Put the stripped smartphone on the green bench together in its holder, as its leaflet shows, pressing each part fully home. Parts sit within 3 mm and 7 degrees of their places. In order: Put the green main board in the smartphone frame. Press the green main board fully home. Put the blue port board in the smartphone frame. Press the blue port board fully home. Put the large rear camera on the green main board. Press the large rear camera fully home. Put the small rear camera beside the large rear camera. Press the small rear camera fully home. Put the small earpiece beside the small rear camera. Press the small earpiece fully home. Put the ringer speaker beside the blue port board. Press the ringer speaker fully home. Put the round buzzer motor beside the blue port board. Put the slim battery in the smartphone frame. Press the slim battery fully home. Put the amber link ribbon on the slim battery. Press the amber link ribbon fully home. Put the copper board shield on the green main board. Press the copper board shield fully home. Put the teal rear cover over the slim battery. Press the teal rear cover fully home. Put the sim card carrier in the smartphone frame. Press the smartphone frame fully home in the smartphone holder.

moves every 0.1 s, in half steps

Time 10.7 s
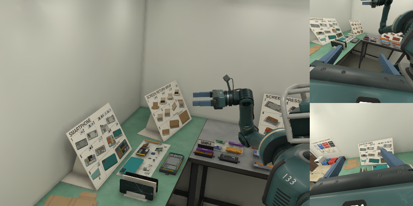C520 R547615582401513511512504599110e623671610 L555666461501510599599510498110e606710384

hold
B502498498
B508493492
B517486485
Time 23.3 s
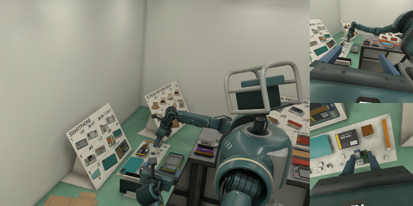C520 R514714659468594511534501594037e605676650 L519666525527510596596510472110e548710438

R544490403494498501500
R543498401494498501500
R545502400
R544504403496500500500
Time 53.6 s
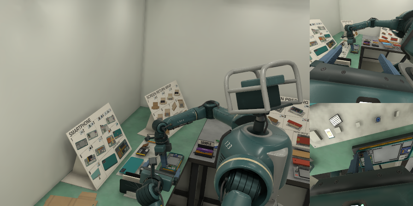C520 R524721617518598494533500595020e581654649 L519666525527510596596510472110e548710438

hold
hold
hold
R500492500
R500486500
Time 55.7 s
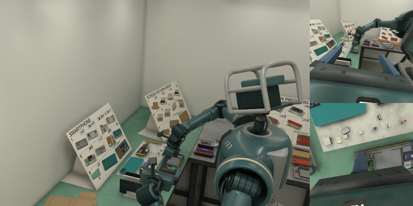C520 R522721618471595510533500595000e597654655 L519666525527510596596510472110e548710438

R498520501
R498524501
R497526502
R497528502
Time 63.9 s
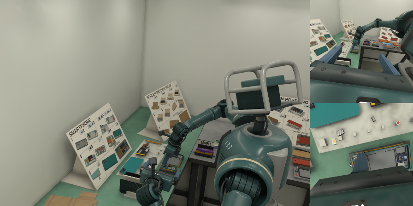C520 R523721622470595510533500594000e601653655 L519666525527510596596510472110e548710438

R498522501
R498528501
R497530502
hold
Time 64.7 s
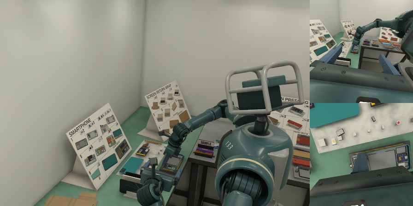C520 R523721622470595511533500594000e601654655 L519666525527510596595510472110e548710438

R498490504499498498500
R480470521500490500500
R459458541501482502515
R444472558499474503500e487482498
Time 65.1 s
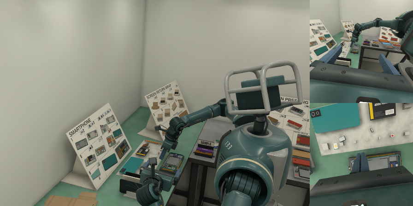C520 R519716627470595508526500597001e601652656 L519666525527510596596510472110e548710438

R435490566499468503500
R436506567500470504500
R444518558500474504500
R463526539501482502500
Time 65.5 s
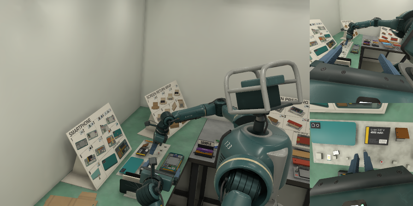C520 R505717642466594500503501600015e596652655 L519666525527510596596510472110e548710438

R479528520501490502500
R493522507
R498512501
R500504500
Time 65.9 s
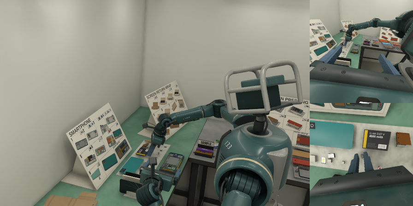C520 R503721643466594500500500600015e594654654 L519666525527510596596510472110e548710438

hold
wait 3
R500512500
R501520502502498499500
R501522502
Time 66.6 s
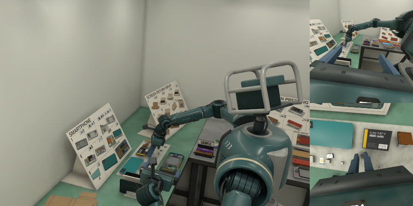C520 R503723644466594500500500600015e594654654 L519666525527510596596510472110e548710438

R500520500500500500500
R499514498
R500508500
hold
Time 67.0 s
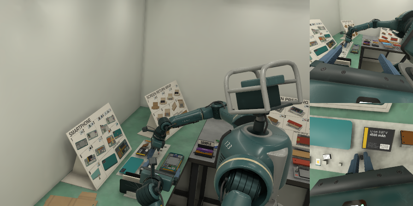C520 R503726644466594500500500600015e593655653 L519666525527510596596510472110e548710438

hold
R500500500500500500496
hold
R500500500500500500497
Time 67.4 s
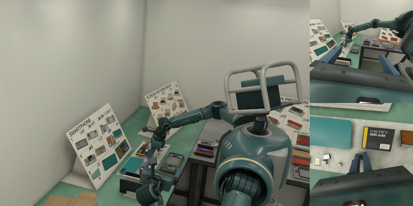C520 R503727644466594500500500600011e593656653 L519666525527510596596510472110e548710438

R500500500500500500497
hold
R500500500500500500497
hold
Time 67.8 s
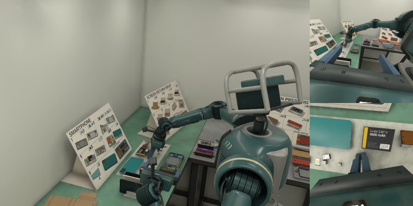C520 R503727644466594500500500600006e593656653 L519666525527510596596510472110e548710438

hold
R500500500500500500506
hold
hold
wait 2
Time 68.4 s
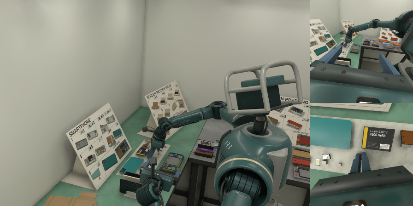C520 R503727644466594500500500600006e593655653 L519666525527510596596510472110e548710438

R501480497
R504460495500502500500
R522450482500510500500
R540450466500518500500
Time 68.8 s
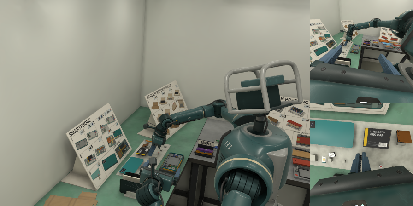C520 R505720642466594501503500600006e596653654 L519666525527510596596510472110e548710438

R555464452500524500500
R565484446499528498500
R567500445499528498500
R560508449499526498500e521496504
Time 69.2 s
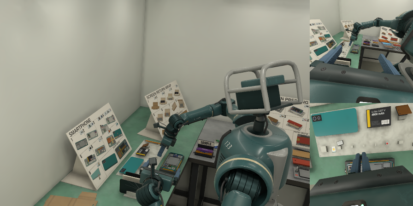C520 R517715632467594507520500598006e604651656 L519666525527510596596510472110e548710438

R544514464500520500500
R526516477500512500500
R514514489
R504510495
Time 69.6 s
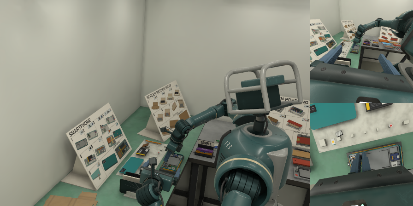C520 R525718625468594511532500595006e605652656 L519666525527510596596510472110e548710438

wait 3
R500500500
hold
hold
R500506500
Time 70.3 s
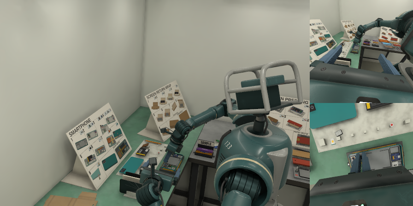C520 R525718625468594511532500595006e605652656 L519666525527510596596510472110e548710438

R500510500
R500512500
R500510500
R500506500
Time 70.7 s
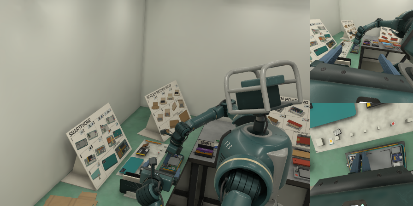C520 R525721625468594511532500595006e605653656 L519666525527510596596510472110e548710438

R500504500
hold
R500500500500500500510
R500500500500500500505
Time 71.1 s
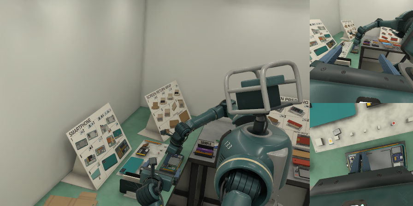C520 R525721625468594511532500595006e605653656 L519666525527510596596510472110e548710438

hold
hold
R500498500
R500492500
R500486500
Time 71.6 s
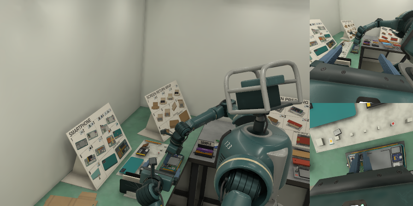C520 R525720625468594511532500595011e605653656 L519666525527510596596510472110e548710438

R500490500
hold
hold
R500500504511500495500
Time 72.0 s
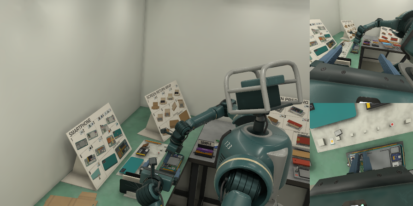C520 R525719625468594512532499595011e605652656 L519666525527510596596510472110e548710438

R501500509522500489500
R499500510525500487500
R499500510524500490500
R499500505515500493500
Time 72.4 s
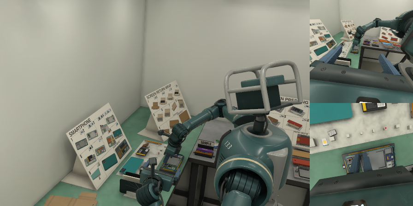C520 R525719627476593528531480593011e598653655 L519666525527510596596510472110e548710438

R499500503
hold
R500500500500500500489
hold
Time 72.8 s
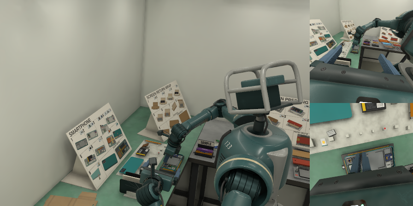C520 R525719627477593529531479593003e596653654 L519666525527510596596510472110e548710438

R500500500
hold
hold
R500506500
R500512500
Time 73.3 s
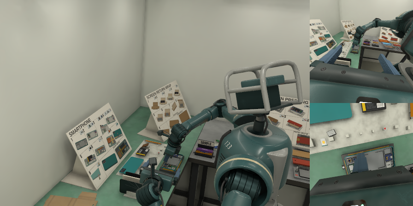C520 R525720627477593529531479593000e596653654 L519666525527510596596510472110e548710438

R500514500
R498514501
hold
hold
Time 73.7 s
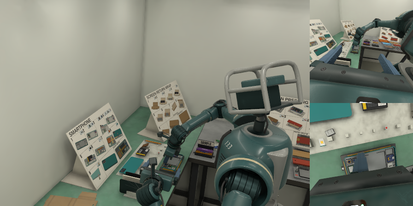C520 R525722627477593529531479593000e596654654 L519666525527510596596510472110e548710438

hold
R499488498
R490470495498498501532e499484503
R463466485493492504500e486480499
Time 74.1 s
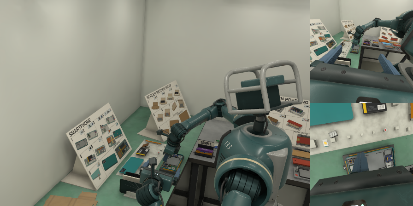C520 R523718626476593527530480593004e596652654 L519666525527510596596510472110e548710438

R438474475487486506500e466492490
R420486469484482505500e458498488
R415498468482482504500
R420508469483482506500
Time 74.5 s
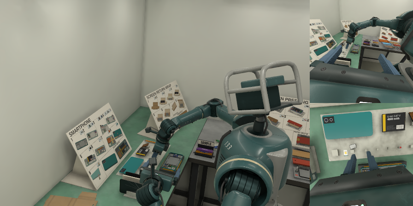C520 R506715620470595512518493598032e587652652 L519666525527510596596510472110e548710438

R429516473485484507500
R454524481490490503500
R475528490495494503500
R491520496
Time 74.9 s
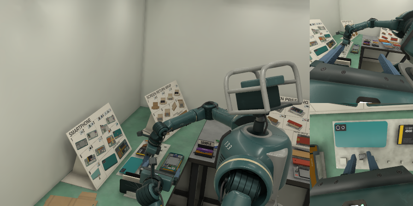C520 R497721617467594504511500599032e580655649 L519666525527510596596510472110e548710438

R500512500
hold
hold
R500500500
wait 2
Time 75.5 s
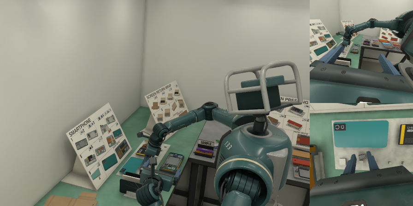C520 R497721617466594504511500599032e580656648 L519666525527510596596510472110e548710438

R500510500
R500520500499500498500
R500522500
R500518500
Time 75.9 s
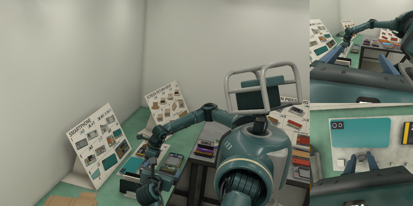C520 R497725617467594504511500599032e580657648 L519666525527510596596510472110e548710438

R500512500
R500506500
hold
R500502500
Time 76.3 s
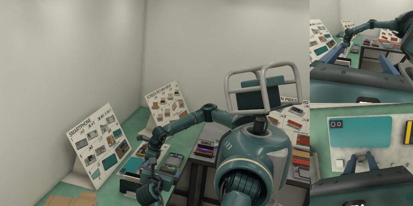C520 R497726617467594504511500599032e580658648 L519666525527510596596510472110e548710438

R500502500500500500496
R500500500
R500500500500500500496
hold
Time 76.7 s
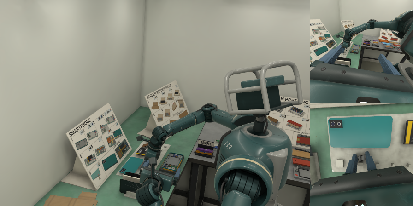C520 R497727617467594504511500599024e579658648 L519666525527510596596510472110e548710438

R500500500500500500496
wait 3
R501480502500500500496
R506462506
R521450520500504500500
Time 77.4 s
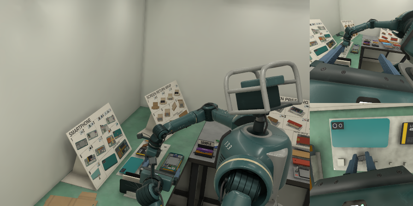C520 R497724617467594504511500599023e581656649 L519666525527510596596510472110e548710438

R538452535500508500500
R552462550500510500500
R561476559500510500500
R566488563500512500500
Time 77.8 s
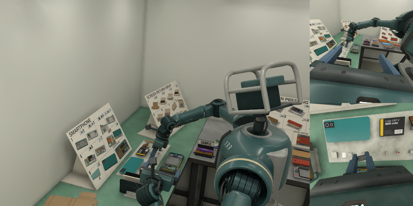C520 R506715625467594506517500599023e594652654 L519666525527510596596510472110e548710438

R568496562500512500500e580486517
R568502562499512498500e580486512
R568504562499512498500
R563508558500512500500
